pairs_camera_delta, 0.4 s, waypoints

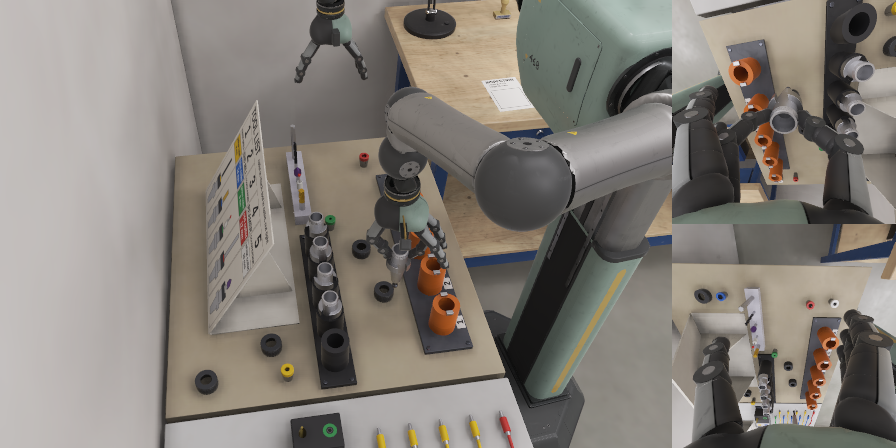R -12 -349 1412, 0 68 74, 97 -17 16, 126, tips 0 -75 145, 23 74 147, 0 74 147, -23 74 147. L 117 51 1123, 6 68 73, -100 -2 9, 24, tips 0 22 144, 23 -80 145, 0 -20 145, -23 -78 144. Base. Camera 1951, 1 -67 -74

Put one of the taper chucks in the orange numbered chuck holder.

R: position x=+0 y=+0 z=+0 thumb thumb_x=+0 thumb_y=+0 thumb_z=+0 index index_x=+0 index_y=+0 index_z=+0 | L: position x=+83 y=-41 z=+64 rotation rx=+0.1 ry=+5.3 rz=+5.7 grip=-14 thumb thumb_x=+0 thumb_y=-24 thumb_z=-10 index index_x=+0 index_y=+0 index_z=+0 middle middle_x=+0 middle_y=+34 middle_z=-18 ring ring_x=+0 ring_y=+0 ring_z=+0 | base forward=+0 left=+0 turn_left=+0.0
